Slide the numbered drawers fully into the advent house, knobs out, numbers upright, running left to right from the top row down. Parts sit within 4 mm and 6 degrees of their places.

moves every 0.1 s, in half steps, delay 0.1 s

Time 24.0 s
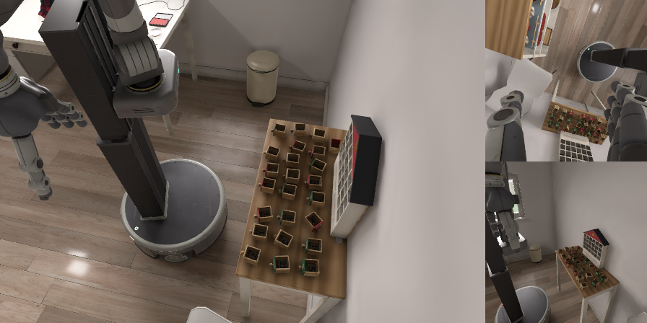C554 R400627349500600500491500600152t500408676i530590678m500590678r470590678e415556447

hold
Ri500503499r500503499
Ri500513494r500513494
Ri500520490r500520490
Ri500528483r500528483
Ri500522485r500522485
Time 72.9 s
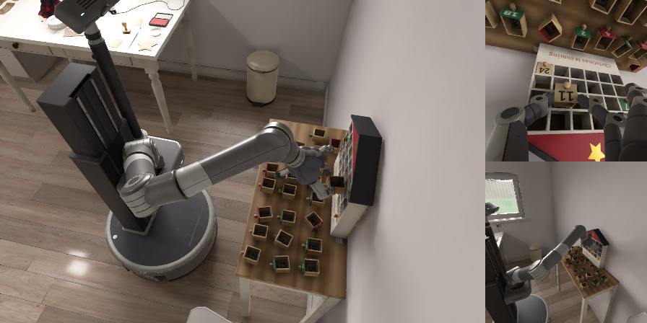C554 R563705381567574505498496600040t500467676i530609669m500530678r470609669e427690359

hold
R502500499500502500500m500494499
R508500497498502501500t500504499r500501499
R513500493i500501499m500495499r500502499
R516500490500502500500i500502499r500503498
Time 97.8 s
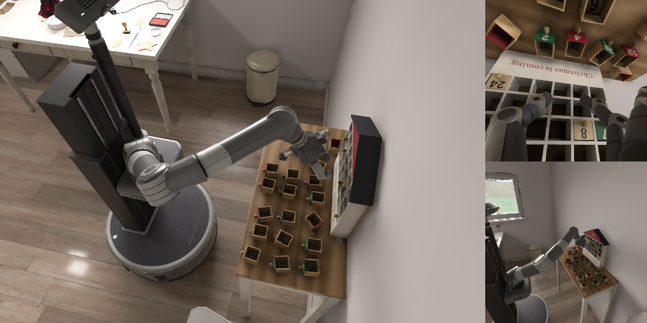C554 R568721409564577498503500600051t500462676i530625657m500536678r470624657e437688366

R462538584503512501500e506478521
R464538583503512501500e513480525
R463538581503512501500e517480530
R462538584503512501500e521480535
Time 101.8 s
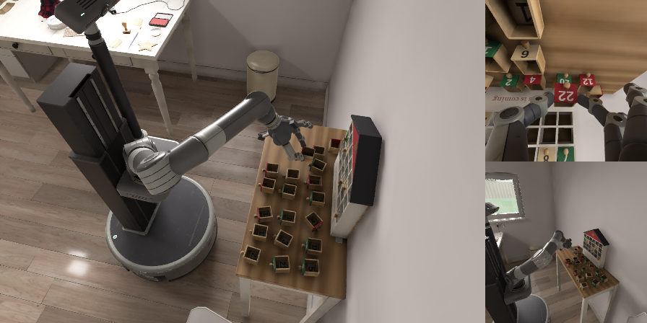C554 R553735433565576492517496598041t500466676i530608669m500530678r470609669e438682372

R524482402499486498500e465536451
R524482402499486498500e469536456
R522482401499488498500e473536459
R521482405499488498500
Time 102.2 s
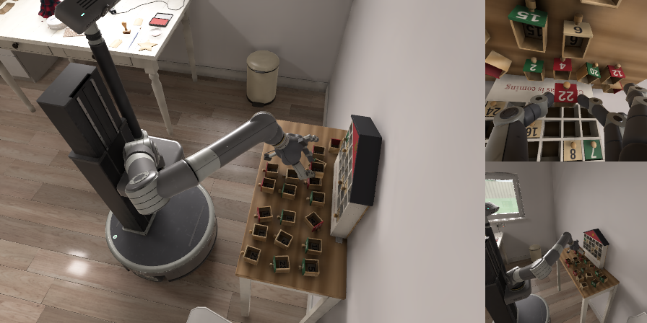C554 R558731411566575499505496600040t500466676i530608669m500530678r470609669e430690361

R523486417501488497500
R525490438499492498500
R527494463499496498500
R523496487
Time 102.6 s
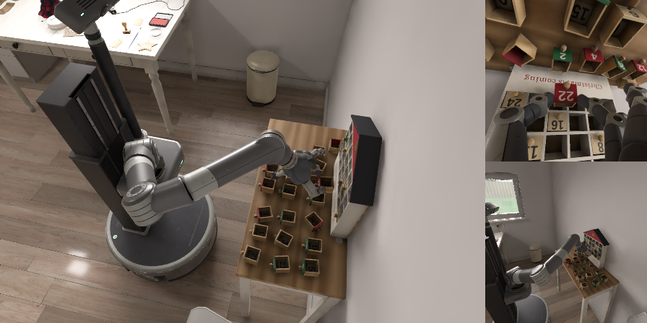C554 R563728395567574505498496600040t500466676i530608669m500530678r470609669e427696355

hold
hold
R499500498
R500502500
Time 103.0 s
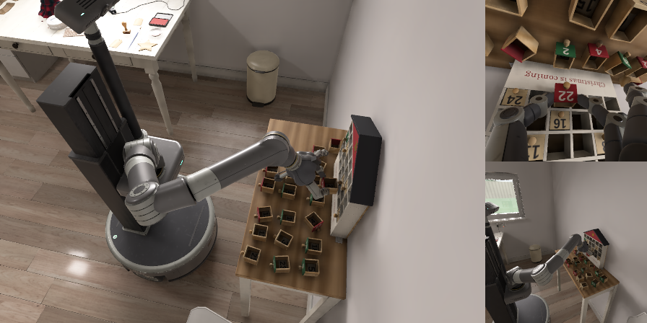C554 R566728394567574505497496600040t500466676i530608669m500530678r470609669e429697356

hold
R500500500
R504498499m500495499
R508500497501500502500i500502499r500501500
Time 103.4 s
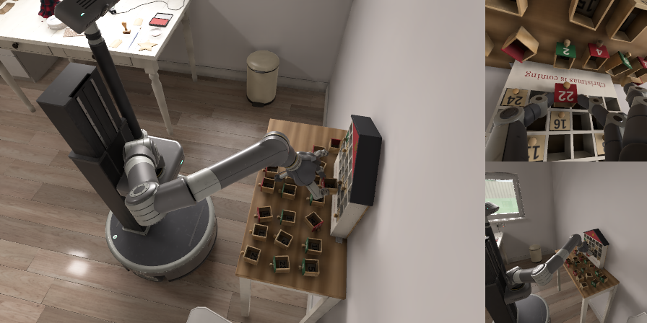C554 R566728394567574505497496600040t500466676i530608669m500530678r470609669e429697356

R513500493t500503499r500502499
R516500490i500503498m500496499r500502499e515510501
R520500495500508500500r500502498
R525500504500514500500t500503500i500502498r500502498
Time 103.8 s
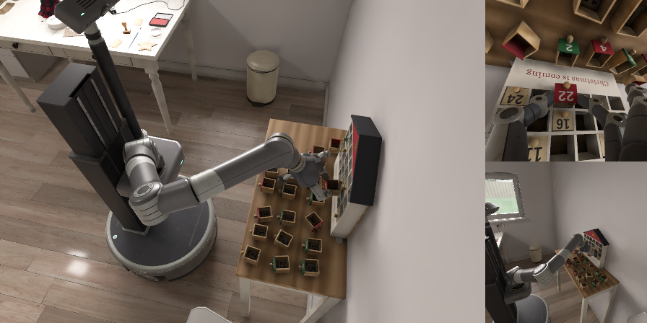C554 R569728392566575505498495600041t500466676i530611668m500530678r470610668e432698356

R525498506500514500500i500502499r500502498
R523502500500512500500i500502499r500502499
R519500500499508498500
R513500502
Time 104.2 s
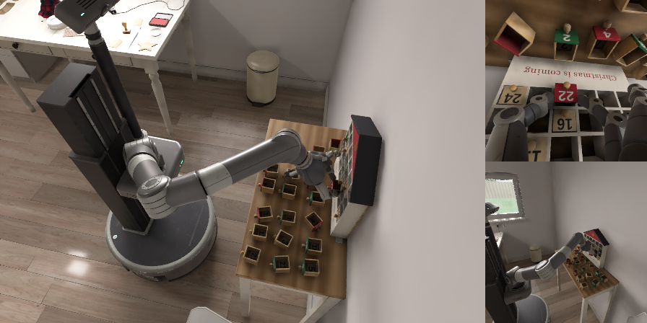C554 R574728393566575498508495600041t500466676i530613666m500531678r470613666e437695360

R506500500500502500500
hold
hold
Ri500501499r500501499
Rt500502499m500497499
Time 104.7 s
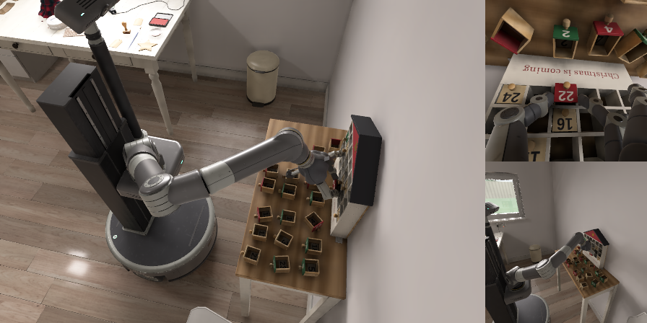C554 R575728393567575497510495599041t500466676i530614666m500531678r470613666e438695361

Rt500501500i500501500m500499500r500501500
Rt500499500i500500501m500501500r500500501
Rt500498500m500502500
Rt500496500i500499500m500503500r500499500
Rt500496500i500499500m500504500r500499500
